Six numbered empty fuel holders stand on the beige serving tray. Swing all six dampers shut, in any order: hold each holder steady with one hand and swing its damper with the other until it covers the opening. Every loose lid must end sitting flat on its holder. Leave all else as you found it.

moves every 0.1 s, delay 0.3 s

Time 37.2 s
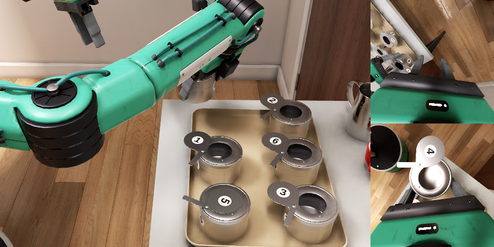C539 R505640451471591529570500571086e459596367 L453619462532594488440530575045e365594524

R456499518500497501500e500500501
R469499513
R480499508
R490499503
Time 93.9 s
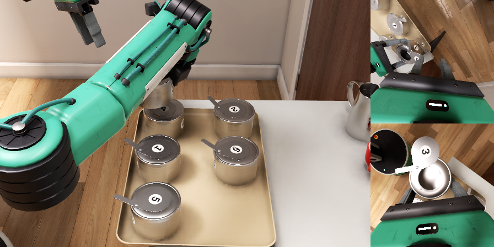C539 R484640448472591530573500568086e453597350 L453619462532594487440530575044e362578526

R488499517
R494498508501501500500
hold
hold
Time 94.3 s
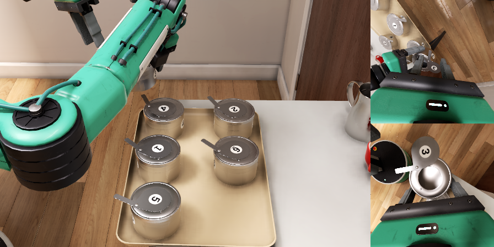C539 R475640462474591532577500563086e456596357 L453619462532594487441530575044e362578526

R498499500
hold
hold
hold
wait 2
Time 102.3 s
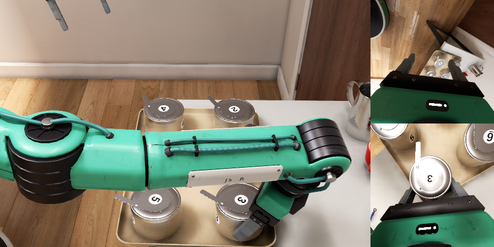C539 R528662379462591519544500590086e456603358 L446615480532594488592473528090e353577540

hold
hold
hold
hold
hold
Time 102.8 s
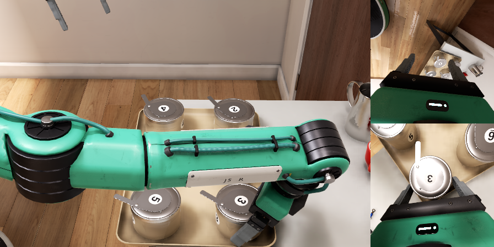C539 R528662379463591519544500590104e456603357 L446615480532594488592473528090e353577540

hold
R497498500
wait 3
R498490500
R498480500
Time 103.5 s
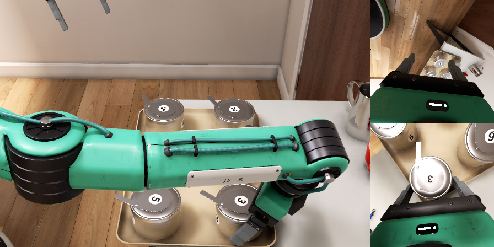C539 R528662379463591519544500590104e456603357 L446615480532594488592473528090e353577540

R497465501
R494456502500499500500
R483466507498497498500
R472483514498495495500
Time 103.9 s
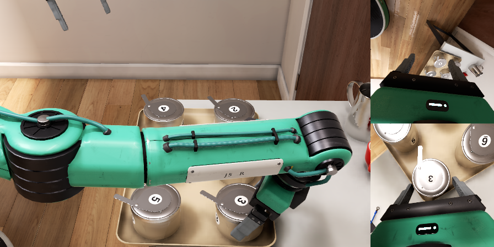C539 R528656379463591519544500590104e456601356 L446615480532594488592473528090e353577540

R466492518498494494500
R459497522497493493500
R452501527497491492500
R449502528498490492500
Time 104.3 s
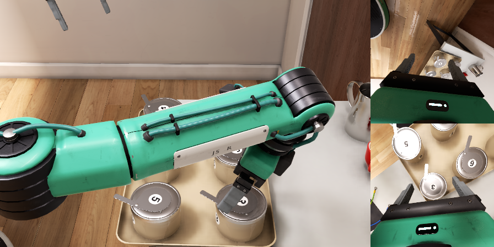C539 R520645383467593514539500592104e451597346 L446615480532594488592473528090e353577540

R450502528498490491500
R450502529498491491500
R449502529498491492500
R450503528499490492500
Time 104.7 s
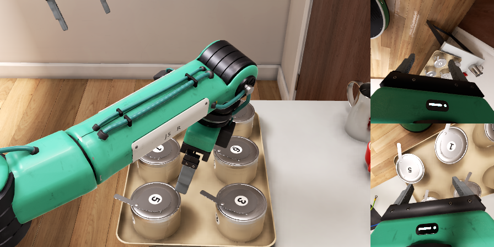C539 R500645395478597506526500596104e442597332 L446615480532594488592473528090e353577540

R452503528499490491500
R458502524499492492500
R466501520500494494500
R475500514500495497500
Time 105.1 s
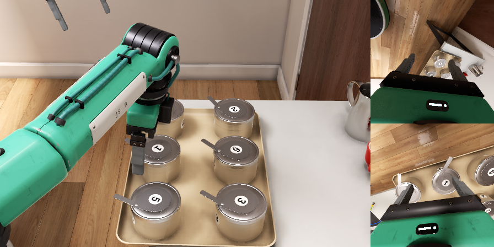C539 R479646407491600501512500599104e438597326 L446615480532594488592473528090e353577540

R484500509500497498500
R492500504
hold
hold
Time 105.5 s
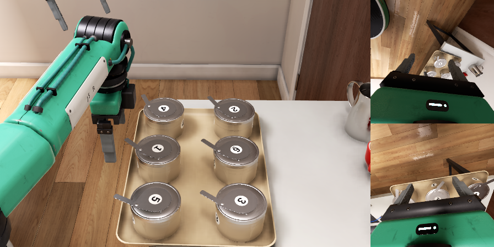C539 R466647414500600499503501600104e438597326 L446615480532594488592473528090e353577540

hold
hold
R499499500
R500499500
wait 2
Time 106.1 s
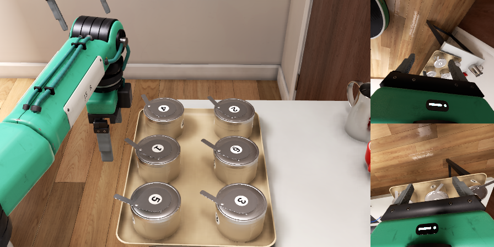C539 R465647415500600500503500600104e438597326 L446615480532594488592473528090e353577540

R498500500
R498504500
R499509500
R499518500
R499527500
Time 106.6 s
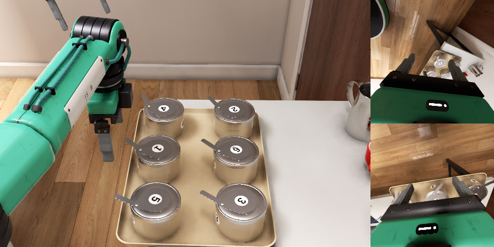C539 R465647415500600500503500600104e438597326 L446615480532594488592473528090e353577540

R500531501
R501531501
R504523500
R508514500
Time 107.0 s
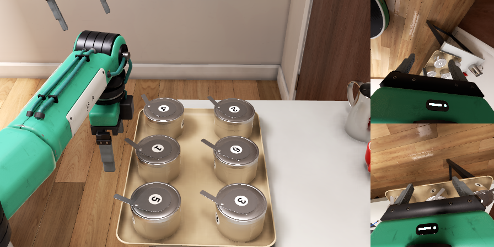C539 R465656415500600499503501600104e438598326 L446615480532594488592473528090e353577540

R513505500
R517500499
R523499499
R529498499501500500500
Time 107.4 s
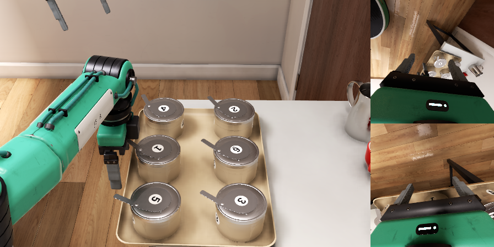C539 R468667415500600499503501600104e439599328 L446615480532594488592473528090e353577540

R532498499
R532498499
R531498499
R531498499
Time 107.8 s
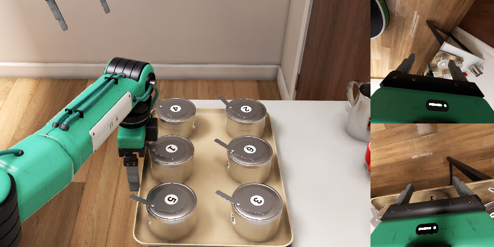C539 R478667415500600500503500600104e441600330 L446615480532594488592473528090e353577540

R528498499
R522498499
R515498499
R509498500
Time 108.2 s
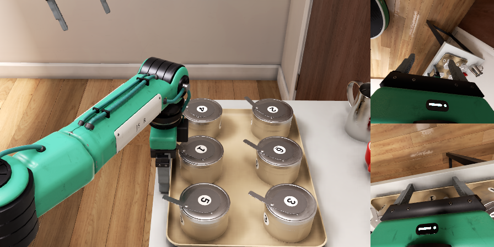C539 R492667414499600500503500600104e445602335 L446615480532594488592473528090e353577540

R503498500
hold
hold
R492492500
